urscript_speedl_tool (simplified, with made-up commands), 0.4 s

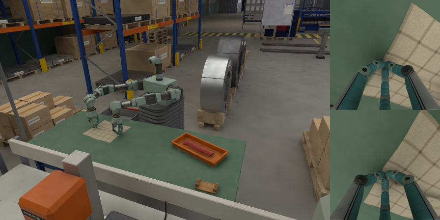R -647 948 1706, 0 100 0, 87 0 -50, 6, tips 0 -11 148, 10 5 147, -10 6 147. L -407 948 1575, 0 100 -1, -86 0 -51, 4, tips 0 9 148, 8 -4 149, -11 -6 148. Base. Camera 1814, -1 43 90, 100 3 0

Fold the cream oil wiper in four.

right: speedl(in_tool([-0.001, 0.001, 0.001, 0.00, 0.00, 0.00]), a=5)
right: rq_move(244)
right: set_thumb([0.000, 0.045, -0.030])
right: set_index([-0.054, -0.033, -0.045])
right: set_middle([0.056, -0.032, -0.044])
left: speedl(in_tool([-0.001, 0.001, 0.002, 0.00, 0.00, 0.00]), a=5)
left: rq_move(252)
left: set_thumb([0.000, -0.038, -0.023])
left: set_index([-0.044, 0.025, -0.036])
left: set_middle([0.043, 0.025, -0.033])
set_base([0.000, 0.000, 0.000])
